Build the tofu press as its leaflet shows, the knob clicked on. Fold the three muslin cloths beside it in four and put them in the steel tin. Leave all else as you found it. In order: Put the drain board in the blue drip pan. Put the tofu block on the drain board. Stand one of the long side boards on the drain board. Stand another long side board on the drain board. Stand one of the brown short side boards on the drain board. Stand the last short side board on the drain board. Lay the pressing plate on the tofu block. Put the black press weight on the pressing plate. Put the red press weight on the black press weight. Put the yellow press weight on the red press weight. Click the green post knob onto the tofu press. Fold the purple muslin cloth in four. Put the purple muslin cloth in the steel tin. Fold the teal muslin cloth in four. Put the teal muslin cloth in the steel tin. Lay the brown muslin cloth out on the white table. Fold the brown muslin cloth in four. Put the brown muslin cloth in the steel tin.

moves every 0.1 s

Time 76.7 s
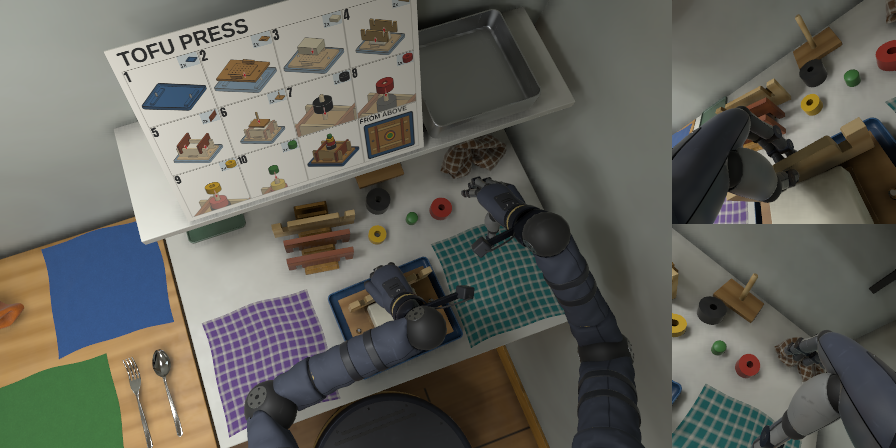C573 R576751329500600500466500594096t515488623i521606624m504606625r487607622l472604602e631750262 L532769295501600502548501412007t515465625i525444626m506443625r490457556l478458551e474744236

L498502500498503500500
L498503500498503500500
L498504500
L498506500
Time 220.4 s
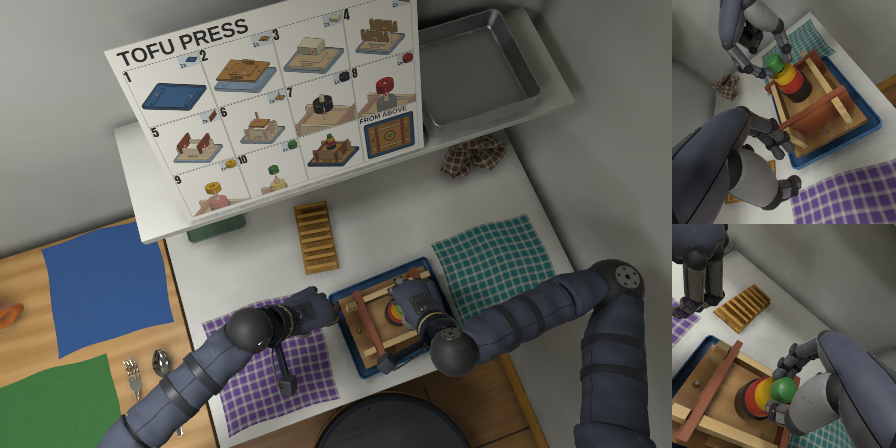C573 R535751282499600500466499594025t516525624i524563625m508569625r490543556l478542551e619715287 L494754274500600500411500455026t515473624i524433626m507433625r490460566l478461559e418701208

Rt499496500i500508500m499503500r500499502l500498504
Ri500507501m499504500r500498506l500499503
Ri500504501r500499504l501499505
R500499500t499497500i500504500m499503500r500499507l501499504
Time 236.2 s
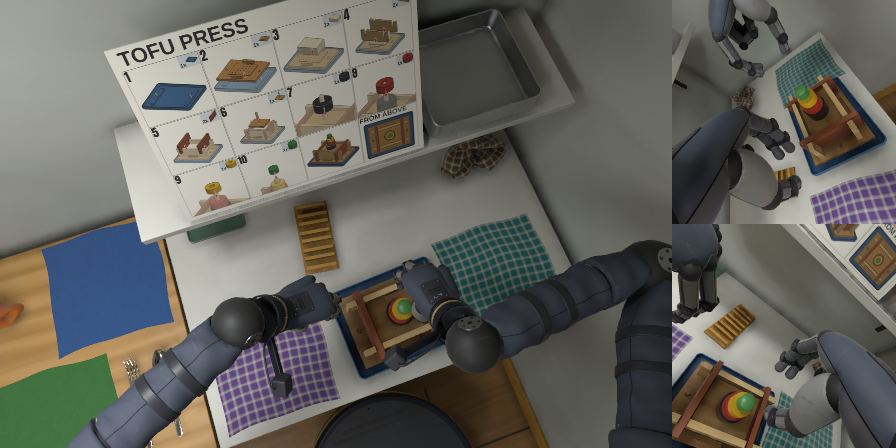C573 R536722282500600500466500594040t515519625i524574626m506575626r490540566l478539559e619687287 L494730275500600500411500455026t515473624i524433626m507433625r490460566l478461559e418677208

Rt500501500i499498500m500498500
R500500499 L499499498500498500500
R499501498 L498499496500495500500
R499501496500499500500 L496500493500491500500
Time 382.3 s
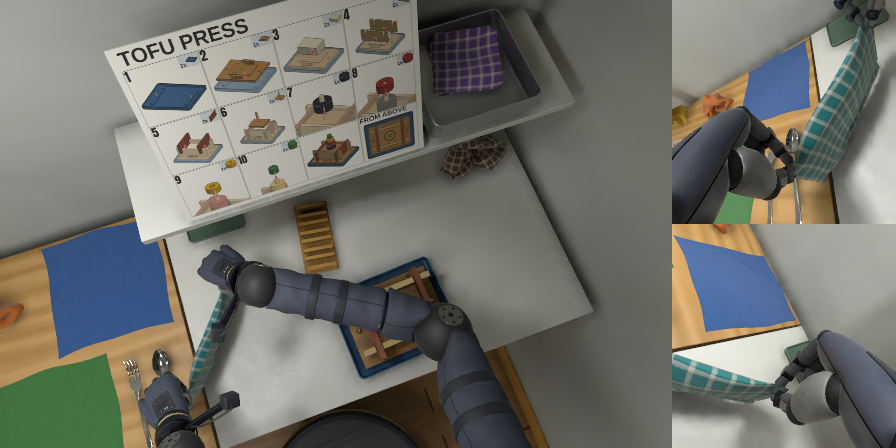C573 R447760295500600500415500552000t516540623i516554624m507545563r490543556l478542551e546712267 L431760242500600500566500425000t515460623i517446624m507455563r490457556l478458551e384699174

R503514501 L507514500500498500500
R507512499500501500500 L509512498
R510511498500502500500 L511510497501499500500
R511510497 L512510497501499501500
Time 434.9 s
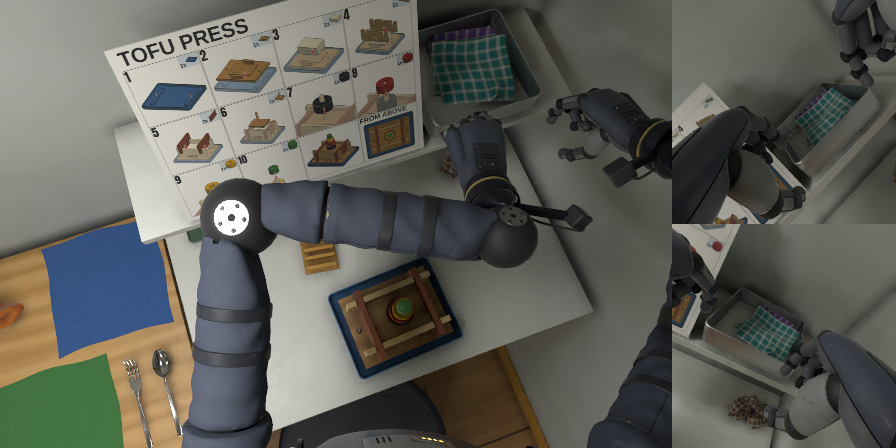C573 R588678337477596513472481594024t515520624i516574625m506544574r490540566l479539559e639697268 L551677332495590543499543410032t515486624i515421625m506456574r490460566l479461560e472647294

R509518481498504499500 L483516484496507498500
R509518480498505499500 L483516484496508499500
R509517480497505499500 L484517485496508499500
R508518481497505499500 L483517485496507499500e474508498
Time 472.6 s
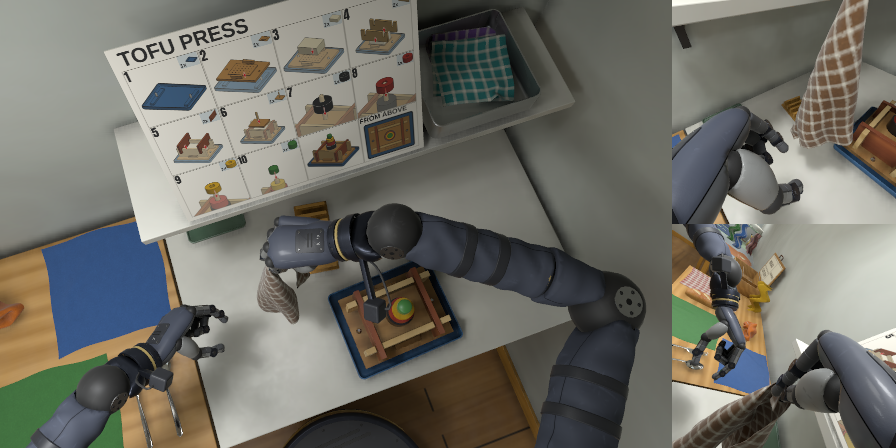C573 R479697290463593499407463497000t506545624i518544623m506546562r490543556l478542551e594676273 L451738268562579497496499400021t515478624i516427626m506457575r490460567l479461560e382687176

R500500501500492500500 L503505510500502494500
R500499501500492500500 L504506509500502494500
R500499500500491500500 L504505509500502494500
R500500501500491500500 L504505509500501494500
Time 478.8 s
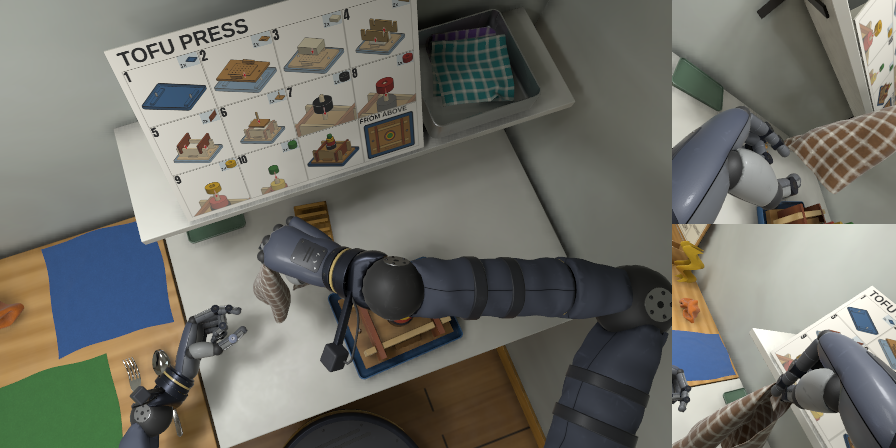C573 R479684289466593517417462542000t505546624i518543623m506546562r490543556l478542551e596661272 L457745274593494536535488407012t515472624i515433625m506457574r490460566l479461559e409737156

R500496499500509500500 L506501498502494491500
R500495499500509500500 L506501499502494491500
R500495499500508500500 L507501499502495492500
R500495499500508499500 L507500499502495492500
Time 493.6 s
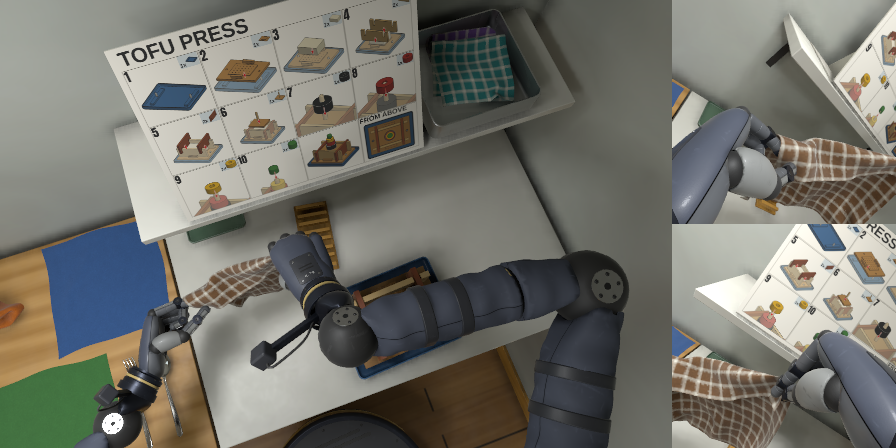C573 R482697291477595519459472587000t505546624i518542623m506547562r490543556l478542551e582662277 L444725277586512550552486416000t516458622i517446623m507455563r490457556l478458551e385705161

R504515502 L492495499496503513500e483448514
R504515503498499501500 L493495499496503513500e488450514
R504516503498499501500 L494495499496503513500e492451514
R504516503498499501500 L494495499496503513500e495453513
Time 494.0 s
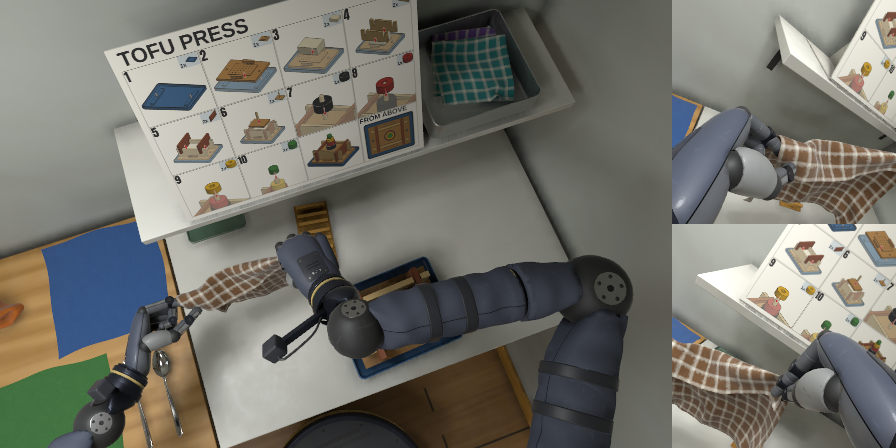C573 R483704292476596516458475587000t505546624i518542623m506547562r490543556l478542551e586666276 L441724277584530546550491414000t516458622i517446623m507455563r490457556l478458551e379684166

R503515502498499501500 L495495500496503512500e498454514
R502515502498498501500 L496496500496502512500
R502515502498498501500 L496496500496502512500
R502515502498499501500 L496496500496502511500
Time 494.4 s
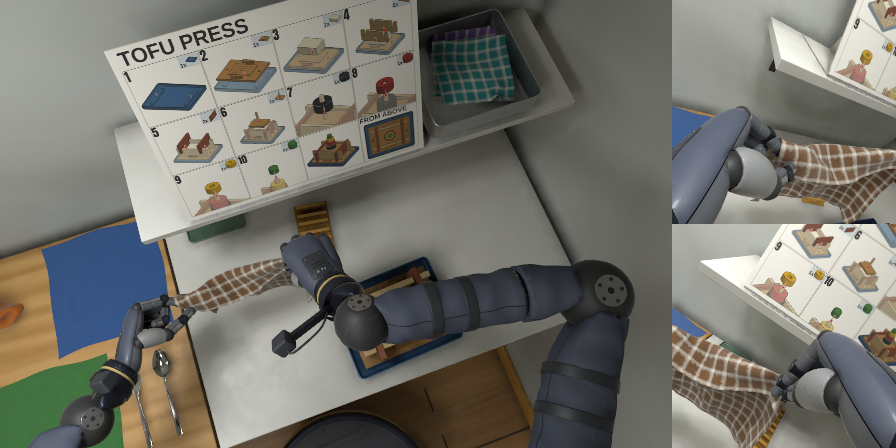C573 R484710293474596512456477587000t505546624i518542623m506547562r490543556l478542551e588670275 L439723276578547541549495413000t516458622i517446623m507455563r490457556l478458551e379666172

R501514501 L498496500497502510500
R501513501499499501500 L498497500497501509500
R501512501e503503499 L498497500497501509500
R501511501499499501500 L498497501498501508500
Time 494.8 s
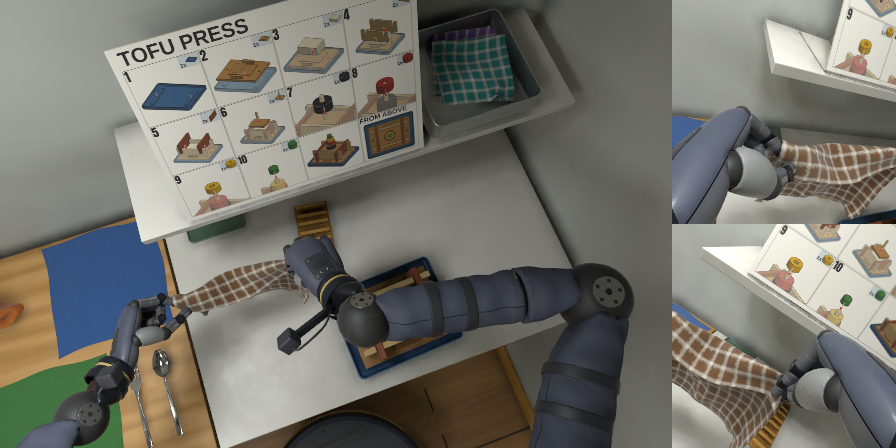C573 R484716293473596511455478586000t505546624i518542623m506547562r490543556l478542551e589673275 L437722276572558538548497412000t516458622i517446623m507455563r490457556l478458551e383653177

R500509501499499501500 L499497501498501507500
R500509500 L499498500498501506500
R500507500499500500500 L499498500499501505500
R500505500 L499499500499501504500
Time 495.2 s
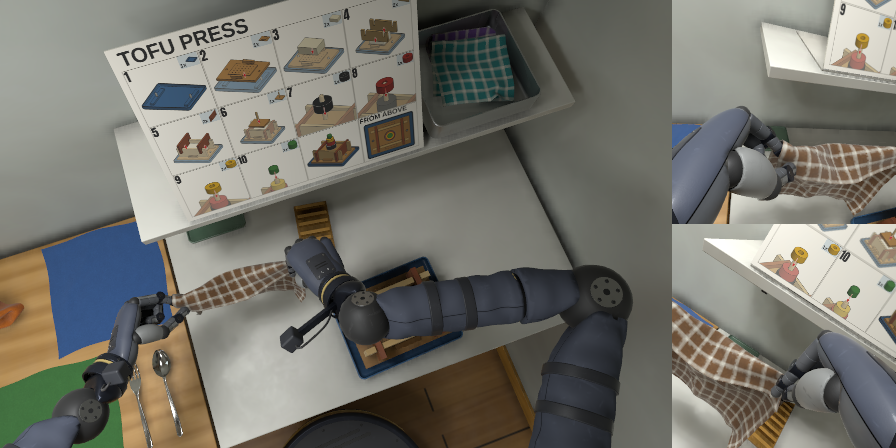C573 R484719294473596509455479587000t505546624i518542623m506547562r490543556l478542551e590674275 L437721276568564536547499412000t516458622i517446623m507455563r490457556l478458551e386645180

R500504500499499500500 L500499501499500503500
L500499501500500502500
R500501500
hold
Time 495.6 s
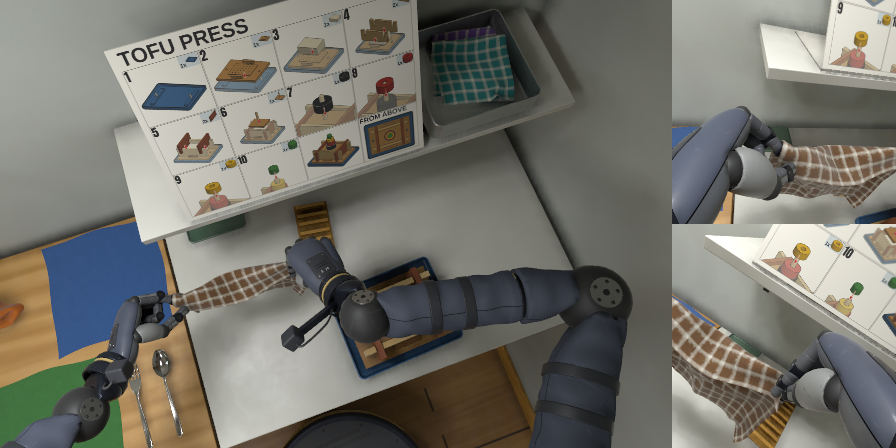C573 R484720294472596508454479586000t505546624i518542623m506547562r490543556l478542551e590675275 L437721277566566535547500412000t516458622i517446623m507455563r490457556l478458551e387643181

hold
R500500500
hold
hold
hold
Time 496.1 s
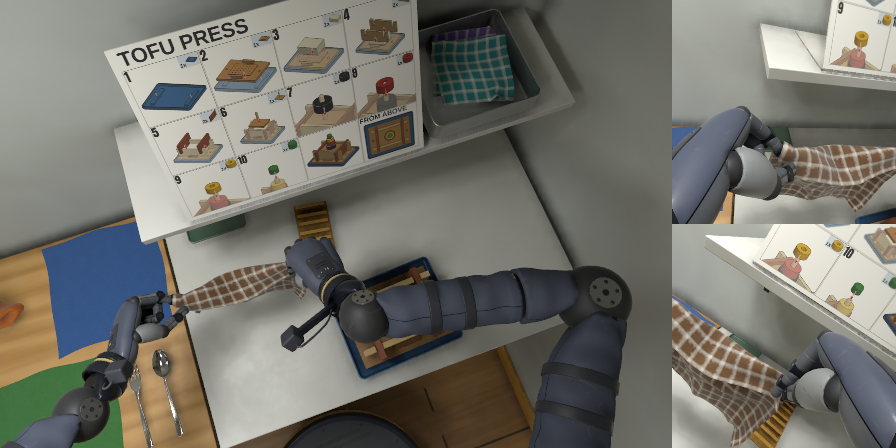C573 R484720294472596508454479586000t505546624i518542623m506547562r490543556l478542551e590675275 L436721277566566535547500412000t516458622i517446623m507455563r490457556l478458551e387643181

R501500500 L501499499
hold
hold
L500500500
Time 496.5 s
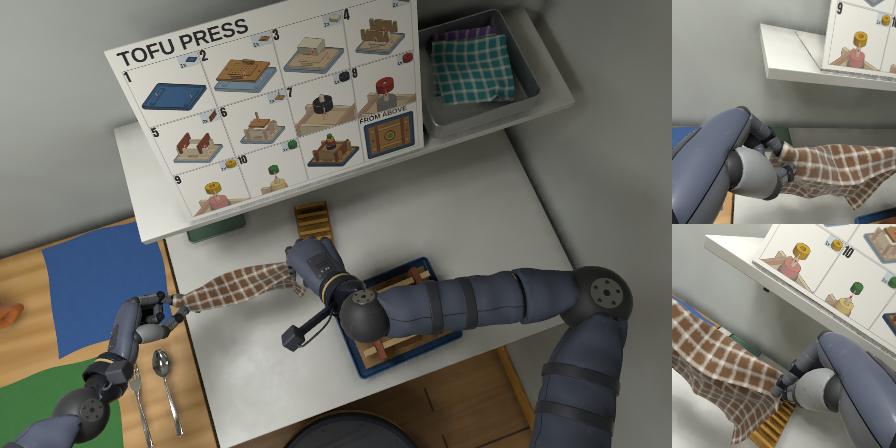C573 R484721294472596508454479586000t505546624i518542623m506547562r490543556l478542551e590675275 L437721276566566535547500412000t516458622i517446623m507455563r490457556l478458551e387643181

hold
hold
hold
hold
hold
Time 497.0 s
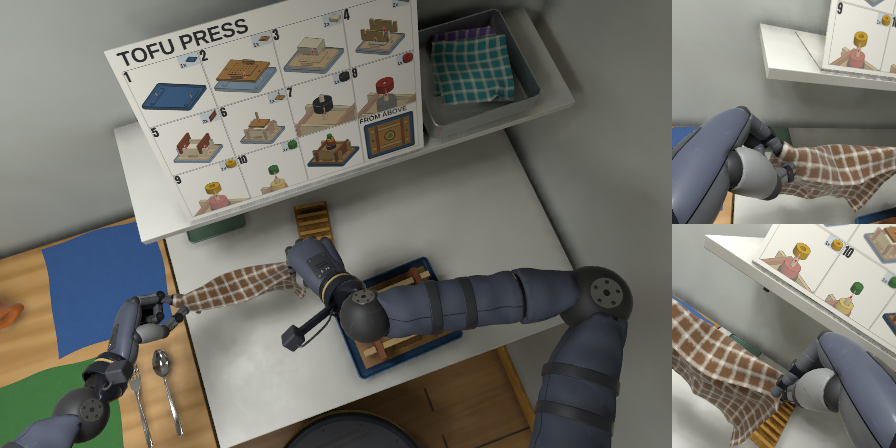C573 R484721294472596508454479586000t505546624i518542623m506547562r490543556l478542551e590675275 L437721277566566535547500412000t516458622i517446623m507455563r490457556l478458551e387643181

R499501502 L499502501
R498504503 L498503503
R497507505501500501500 L497505505
R496508507 L496507507
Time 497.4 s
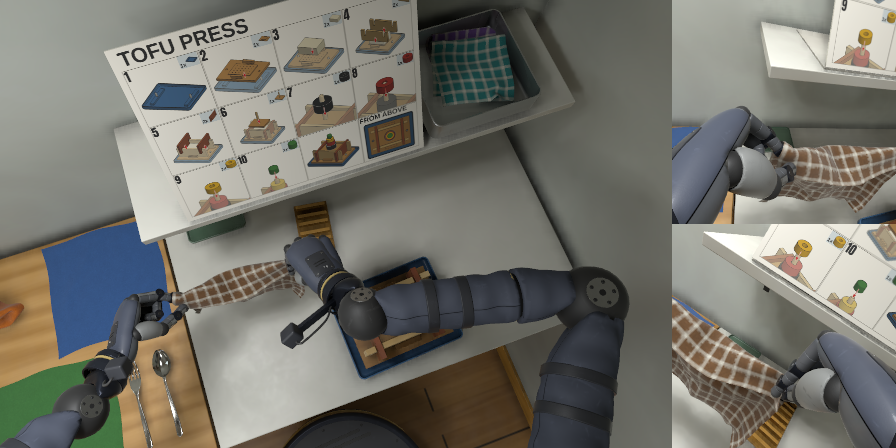C573 R483723295472596509454478586000t505546624i518542623m506547562r490543556l478542551e590676275 L436723278566566535547500412000t516458622i517446623m507455563r490457556l478458551e387644182

R496509508501500501500 L496509508499500500500
R495511509 L495511509
R494513510502500501500 L494513510e502509510
R493513511 L493514511e501512510
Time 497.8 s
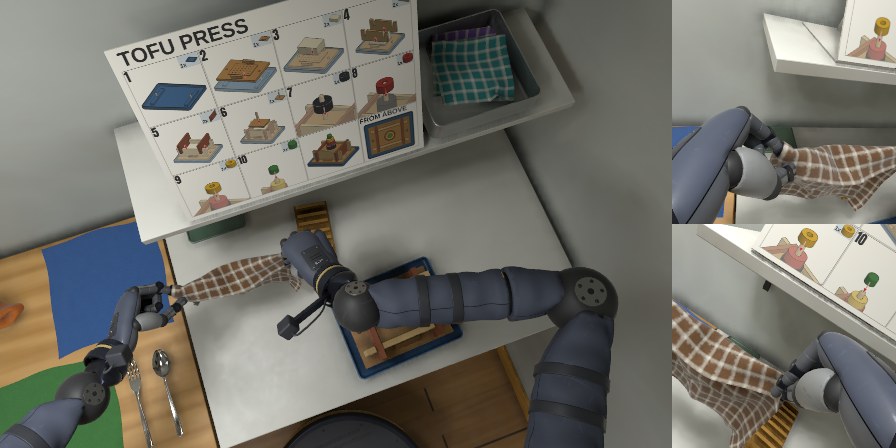C573 R481727299471595510454477586000t505546624i518542623m506547562r490543556l478542551e588679275 L434727282566567534547500412000t516458622i517446623m507455563r490457556l478458551e387648185

R493514512502501501500 L492514512e499516508
R493515512 L492514512e498518506
R494516510501500501500 L492515510e498519505
R495515509 L494515508e498517503
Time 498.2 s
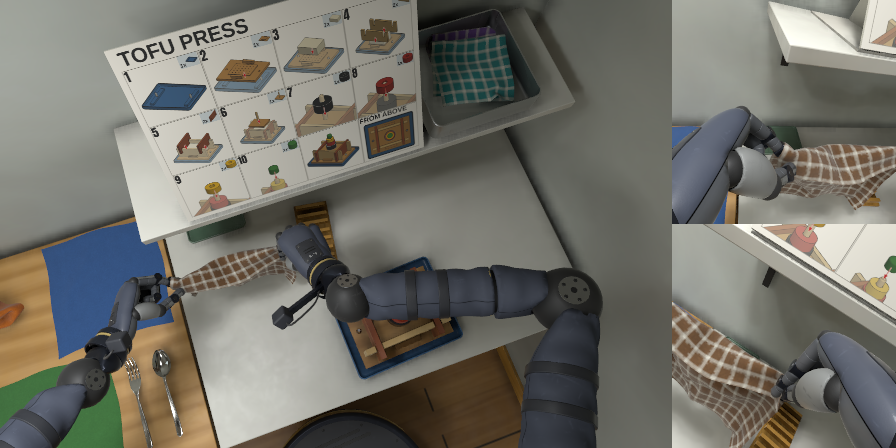C573 R478734305470595512455474585000t505546624i518542623m506547562r490543556l478542551e585683276 L430734287566567534546499411000t516458622i517446623m507455563r490457556l478458551e386656188

R497514505 L496515505e498517502
R499515501 L498515501
R500515497500500500500 L500516497
R502516493499500499500e499506499 L501516493
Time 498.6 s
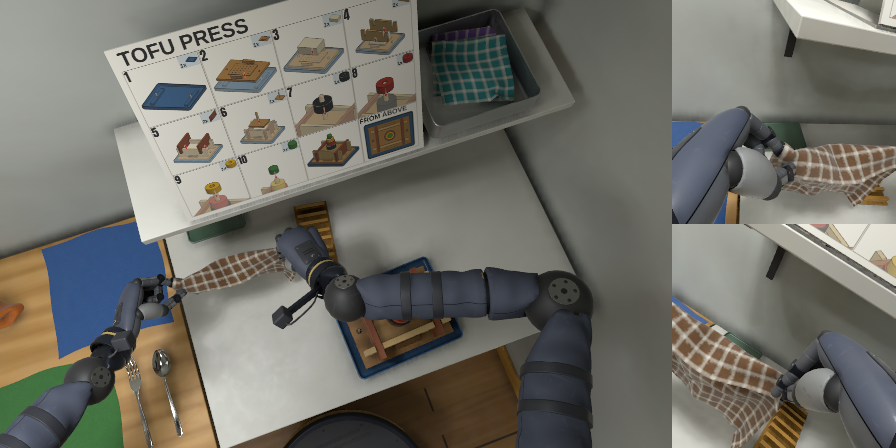C573 R477740305470595512455474585000t505546624i518542623m506547562r490543556l478542551e583687275 L429740287566567534547499412000t516458622i517446623m507455563r490457556l478458551e386663189

R504517491e500505499 L503517490
R504517490498500499500 L504516489
R505517489497500499500 L504517488
R505516488498500499500 L504516488
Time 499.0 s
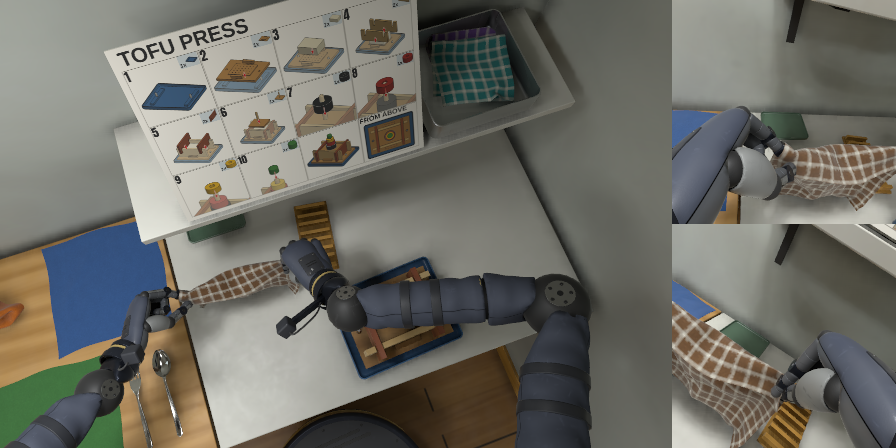C573 R479747301471595509454478586000t505546624i518542623m506547562r490543556l478542551e584690275 L431747283566567535547500412000t516458622i517446623m507455563r490457556l478458551e384668187

R505516487498500499500 L505516487
R505516486498501498500 L505515486500500501500
R505516485498501498500 L505516484e497511492
R505516483498501498500 L506517482500501501500
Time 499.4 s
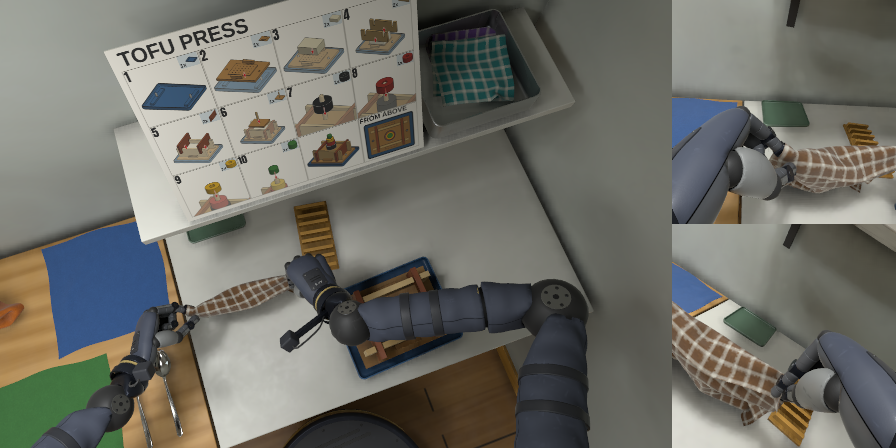C573 R481754295474596507455481587000t505546624i518542623m506547562r490543556l478542551e584694273 L433754277565567534547500412000t516458622i517446623m507455563r490457556l478458551e383672185

R506516482 L506517482
R506517482499501498500e500508497 L507516482500501500500
R506517482498501498500e499508497 L506517482499501500500
R505516482498501498500e499508497 L506517483499501501500
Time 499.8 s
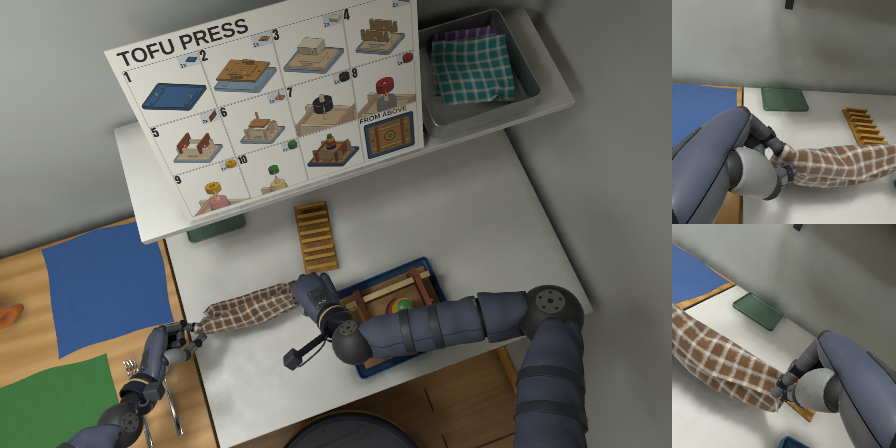C573 R484762286476597505456485588000t505546624i518542622m506547562r490543556l478542551e585698272 L436763268565568533545500411000t516458622i517446623m507455563r490457556l478458551e382678182

R506517482498501498500e500509497 L506517482
R506517482 L506517482500501501500
R506516482498500499500 L506516482e498514490
R506514482498501498500 L507514482500501500500e498516487
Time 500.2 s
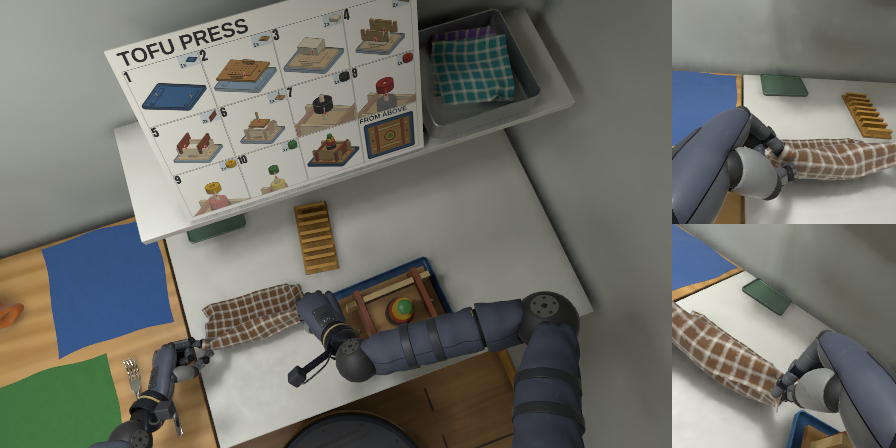C573 R487769279478598503456488589000t506546624i518542622m506547562r490543556l478542551e585702270 L438769262565569532544500410000t516458622i517446623m507455563r490457556l478458551e382683179

R506513483498501498500 L506513482499501500500e498512488
R505512482 L506511483e499508492
R506510483498501499500 L506509483500501501500e499508491
R506509483498501499500 L507509482e499509490
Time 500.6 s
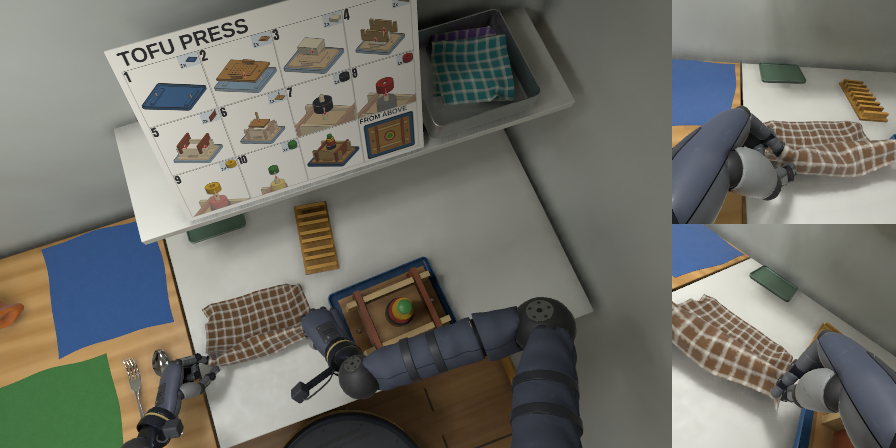C573 R489774272480598501457491590000t506546624i518542622m506547562r490543556l478542551e585706269 L441774254565570531543500410000t516458622i517446623m507455563r490457556l478458551e381687175

R506508483498501499500 L507508483e499510488
R506508482498500499500 L506508482499501501500e499510486
R506507482498500499500 L506508482
R507507482498501499500 L507507482
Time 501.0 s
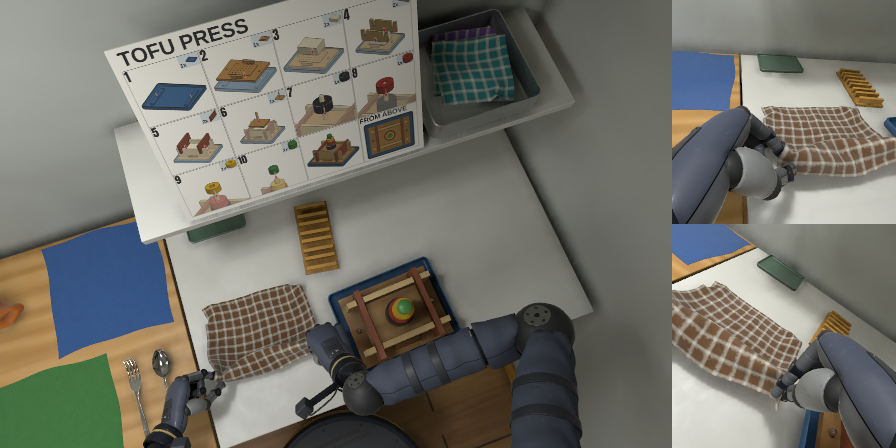C573 R492778263482598498458494590000t506546624i518542622m506547562r490543556l478542551e585709267 L444778245564571530542500409000t516458622i517446623m507455563r490457556l478458551e381691169

R507507482498501499500 L507507482500501500500e500508488
R507508483498501499500 L507507482500501501500e500510485
R506507483498501499500 L507507482
R506506483498501499500 L506507482500501501500
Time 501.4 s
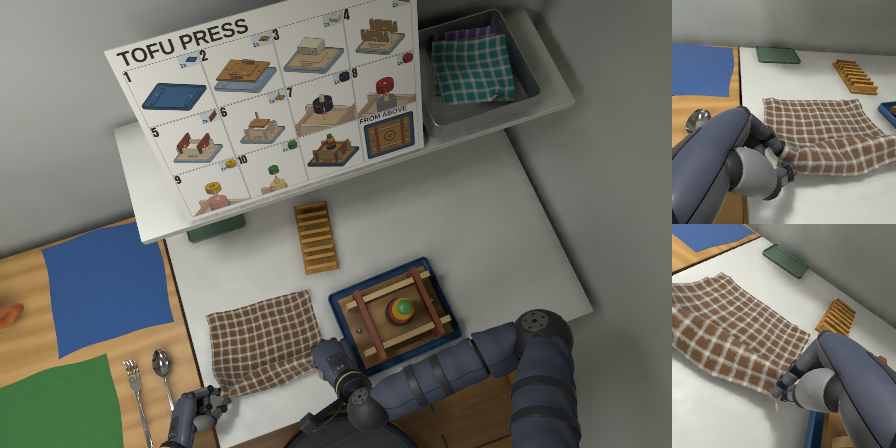C573 R495781255483598495459498591000t505546624i518542622m506547562r490543556l478542551e586712265 L447781237564571529542500409000t516458622i517446623m507455563r490457556l478458551e381694164

R505506485498500499500 L505506485
R505507487498500499500e498504498 L505506488
R504508491 L504507491499500501500
R502508494 L502508494
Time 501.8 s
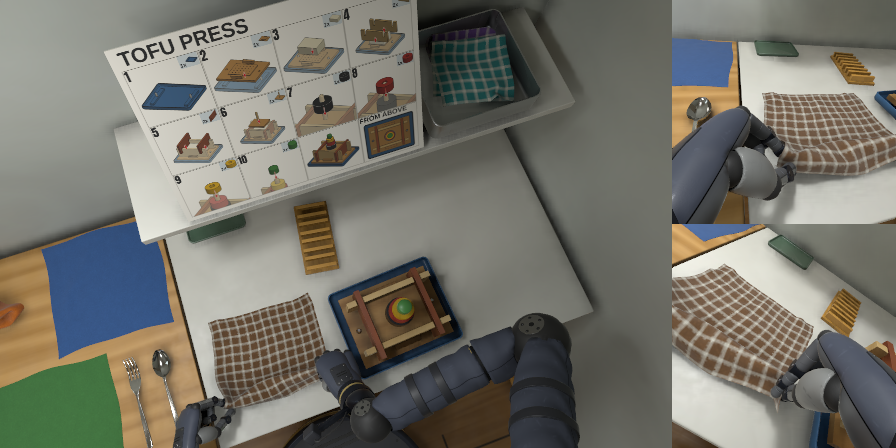C573 R497784250484598493459500591000t505546624i518542622m506547562r490543556l478542551e586714264 L448784233563572528541500409000t516458622i517446623m507455563r490457556l478458551e381696162

R501509496 L502509496499501501500
R501509498 L501509497499500502500
R501507499 L501507499499500502500
R501505499 L501505499e501504499
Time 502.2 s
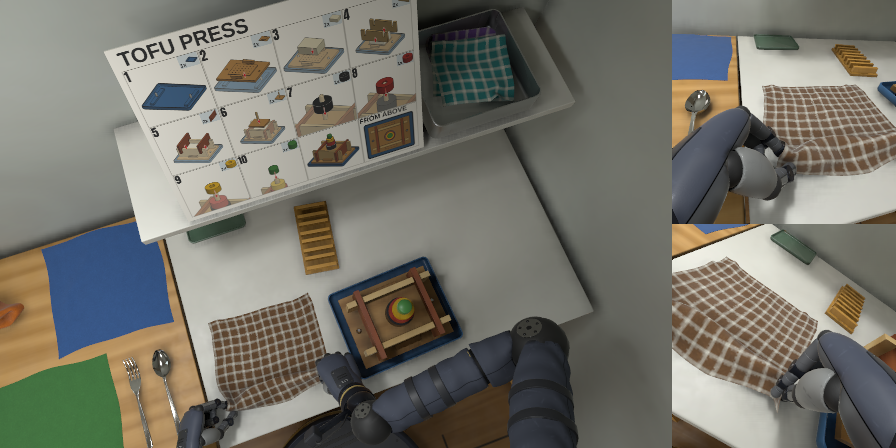C573 R497787250484598493459500591000t505546624i518542622m506547562r490543556l478542551e586716262 L449787232562574527541500409000t516458622i517446623m507455563r490457556l478458551e382698164

R500502499 Le501503497
hold
hold
hold
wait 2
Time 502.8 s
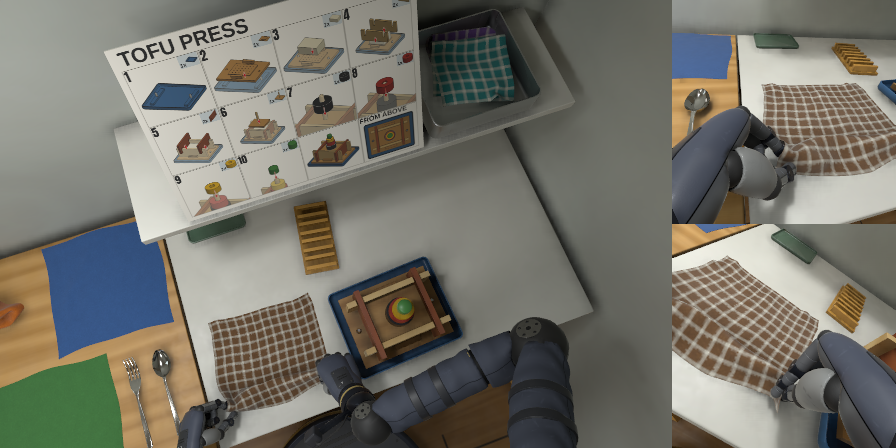C573 R497788249484598493459500591000t505546624i518542622m506547562r490543556l478542551e586716262 L449788231561574527541500409000t516458622i517446623m507455563r490457556l478458551e382699163

R500500500 L499500501
hold
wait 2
R500501499t511512497i501495498r500500501 L500501500t501495498i501505498
R501502499t510501500i499505501m500498504r500499502l500500502 L501502499t500501500i499500500m500501505r500502504l500500502
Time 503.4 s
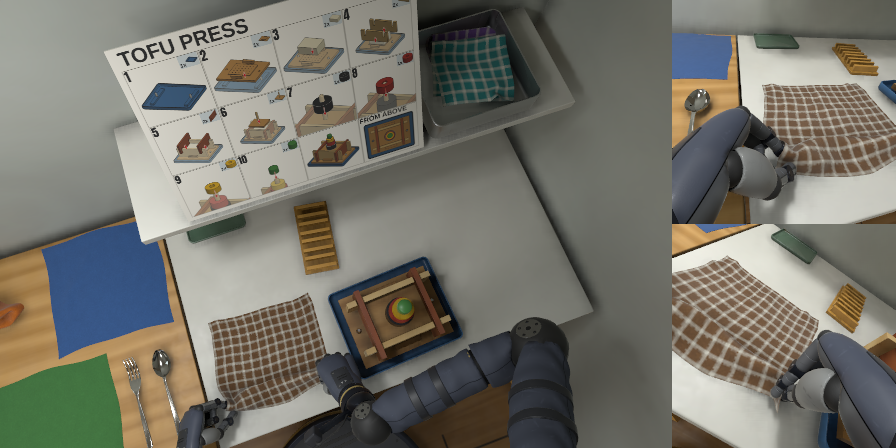C573 R497788249484598493459500591000t506546624i519542622m506547562r490543556l478542551e586717262 L449788232561574527541500409000t516458622i517446623m507455563r490457556l478458551e382699163

R501502498t508490501i497516503m500498506r500499505l501497505 L500502498t500508502i499494502m499501509r501504506l501503505
R501501498t508488501i497520504m500498510r500498505l501497507 L499501497t499510502i498492502m500501506r500502505l501503507
R502500498t509484501i496522504 L498501496t500509502m500500503r500500503
R504500498t513490501i497518503m500500505r500500502l500500504 L497500495t500503501i500498501m500500502r500500502l500500504
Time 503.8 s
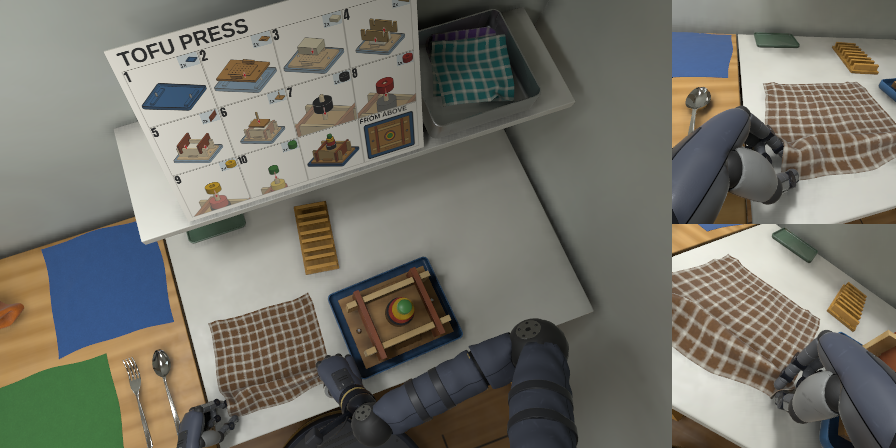C573 R498788249484598493459500591000t509539624i517553625m506544570r490541561l479539557e586717262 L449789231561574527540500409003t515466624i516439625m506456570r490460562l479461557e382699162

R504499497t505499500i499502500r500500502l500500502 L494499493r500500502
R504498496i500498499m500499501r500500502 L492497492t500501500i500499500m500500502r500500502
R505497495t499502500m500499501r500500502 L490496492500501500500m500500502r500500502
R506497494t498497500i500502500r500500502 L490495492501502501500t500503500i500498500m500500502r500500502
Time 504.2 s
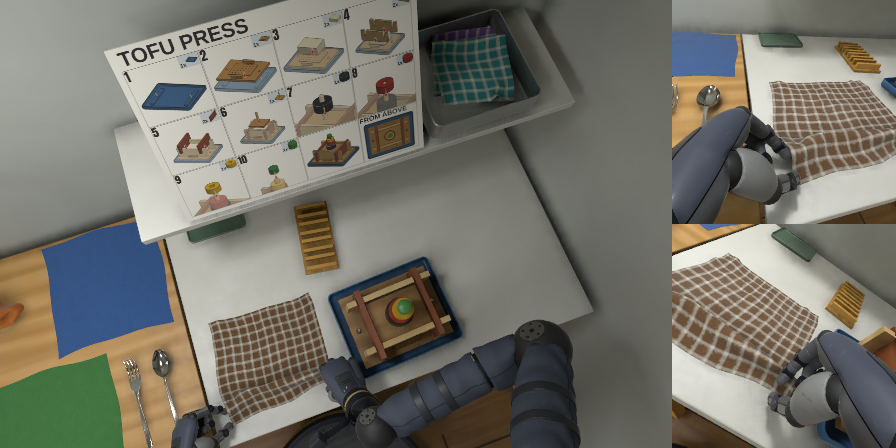C573 R500788247484598493459500591002t517535624i516560625m506544574r490541564l478539559e588717261 L445788227561574527540500408007t515469625i516438626m507456573r490460564l478461560e381697158

R505496496500501499500t498495500i499505500 L491494495502505501500t500504500i500497500
R503494498t499494500r500499501 L494493499503508500500
R501493501501501499500t499494500i499506500r500499501e496496504 L495493502504511501500t500505500i499495500
R499492503501502498500t500496500i500504500e494496505 L497493504505513502500t500502500i499497500
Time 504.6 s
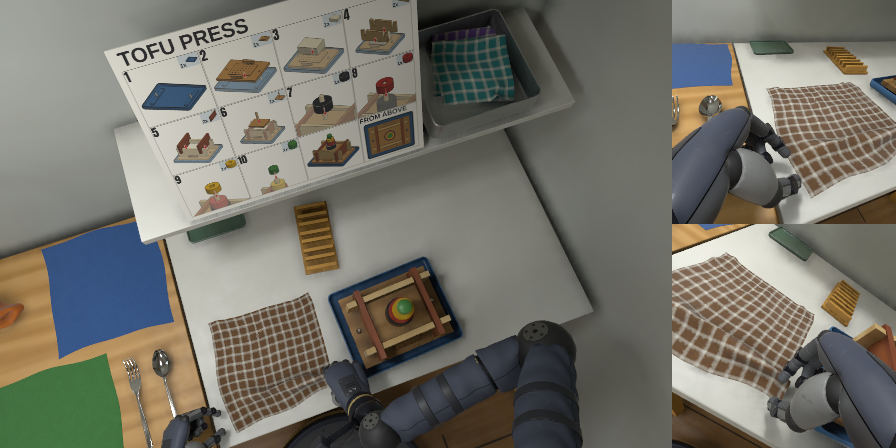C573 R501786246485599493460500592009t515530624i515564625m506544574r490541565l478539559e588716261 L442785226563574524532504405011t515472625i516435626m506456574r490460566l478461560e380695153

R498491504501502498500t500494500i500506500 L497492505506514502500t500506500i499494500
R498491505501501498500t500496500i500504500 L498493505505514501500t500502500i500498500
R498492505501501498500t500494500i500507500 L498493505505514501500t500507500i500493500
R498492505500502498500i500504500 L499492505505514502500t500502500i500498500
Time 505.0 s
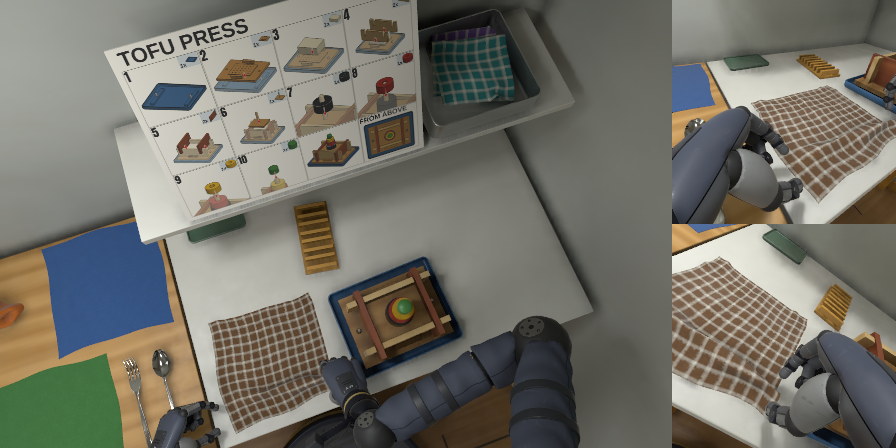C573 R501782248488599495462500593018t515524624i515570625m506543574r490540566l478539559e586715263 L441782228565574517512512401018t515477625i515430626m506456574r490460566l478461560e379692155

R499492505500502497500t500494500i500506500 L499492505505514502500t500507500i500493500e498488517
R498491506501502498500 L498493505504512502500t500502500i500498500e499491514
R497492506501502498500t500495500i500505500 L500493506502508504500t500506500i500494500e499493508
R497494506501501498500t500496500 L500494507500504506500t500502500i500498500e499496500
